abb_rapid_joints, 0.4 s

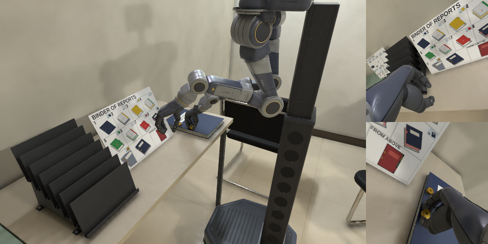R joints 8 -3 -38 75 -35 -49 60, 414 -80 44, 0 0 -100, 98 -22 0, 16, tips 15 32 124, 22 63 126, 4 64 125, -13 58 121, -28 61 109. L joints 55 -20 -21 125 6 -72 -22, 343 302 240, 0 0 -100, -97 -26 0, 20, tips 15 -29 124, 21 -64 126, 4 -64 125, -12 -65 122, -28 -67 109. Torso joints 759. Base. Camera -96 1077 739, 39 -80 -47, -90 -44 -1
T_ROB_R: MoveAbsJ [8.0,-3.0,-37.9,75.3,-34.7,-49.3,59.7], vmax, fine, tool0;
T_ROB_R: g_MoveTo 16.3;
T_ROB_R: Set_thumb [15.3,32.4,123.7];
T_ROB_R: Set_index [21.7,63.3,125.6];
T_ROB_R: Set_middle [4.2,64.2,124.6];
T_ROB_R: Set_ring [-12.8,58.3,121.1];
T_ROB_R: Set_little [-27.7,60.5,109.2];
T_ROB_L: MoveAbsJ [54.6,-20.1,-21.3,125.4,5.9,-71.9,-21.7], vmax, fine, tool0;
T_ROB_L: g_MoveTo 19.9;
T_ROB_L: Set_thumb [15.1,-29.4,124.2];
T_ROB_L: Set_index [21.0,-64.2,125.5];
T_ROB_L: Set_middle [4.1,-64.5,125.3];
T_ROB_L: Set_ring [-12.5,-65.0,121.7];
T_ROB_L: Set_little [-27.6,-67.2,109.2];
Set_torso [759.4];
Set_base [0.0,0.0,0.0];

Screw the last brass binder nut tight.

T_ROB_R: MoveAbsJ [-8.6,15.3,-43.6,60.2,-24.9,-83.5,112.0], vmax, fine, tool0;
T_ROB_R: g_MoveTo 1.7;
T_ROB_R: Set_thumb [16.6,46.5,119.3];
T_ROB_R: Set_index [20.6,53.1,122.5];
T_ROB_R: Set_middle [4.7,59.3,122.8];
T_ROB_R: Set_ring [-12.8,59.1,121.1];
T_ROB_L: g_MoveTo 19.4;
T_ROB_L: Set_thumb [15.1,-29.8,124.4];
T_ROB_L: Set_index [21.0,-64.7,125.5];
T_ROB_L: Set_middle [4.1,-64.0,125.5];
T_ROB_L: Set_little [-27.6,-67.1,109.1];
